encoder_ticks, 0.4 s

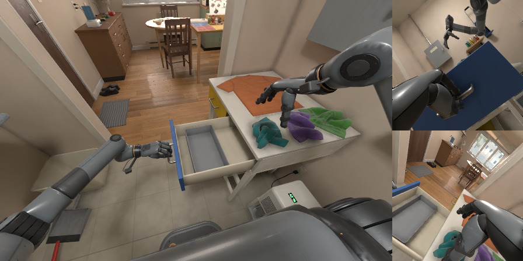R joints -13 69 48 129 -100 96 -160, 384 -340 1015, 0 1 -100, 100 0 0, 96, tips 17 -13 122, 29 106 123, 6 107 125, -18 107 121. L joints 31 42 -43 80 137 -60 -96, 503 30 699, -3 -69 -72, 2 72 -69, 0, tips 16 -37 122, 24 -53 125, 6 -53 124, -13 -54 120. Torso joints 541. Base. Head -14 49. Camera 127 -21 1293, 64 -16 -75, -25 -97 0
1905,2831,2600,3514,913,3135,224,96,17,-13,122,29,106,123,6,107,125,-18,107,121,2397,2521,1557,2960,3605,1368,961,0,16,-37,122,24,-53,125,6,-53,124,-13,-54,120,541,0,0,2048,1886,2602

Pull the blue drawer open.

1907,2833,2600,3517,915,3137,228,96,17,-13,122,29,106,124,6,107,125,-18,107,121,2392,2549,1563,2955,3628,1345,946,0,21,-66,109,22,-27,111,6,-48,121,-13,-49,118,541,0,0,2048,1887,2602
